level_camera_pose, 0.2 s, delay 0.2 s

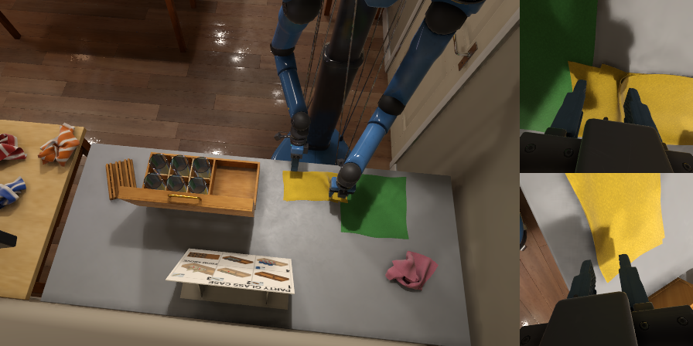R 151 1385 618, -5 88 -48, -10 -48 -87, 31. L 329 1387 489, 0 100 -1, -99 0 12, 48. Base. Camera 2255, 0 92 39, 100 0 0
R538846405495588452490452413031 L582847372500600499401500512048 B500500500

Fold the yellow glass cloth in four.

R540843402492593464471463412032 L591841371500600500404500529048
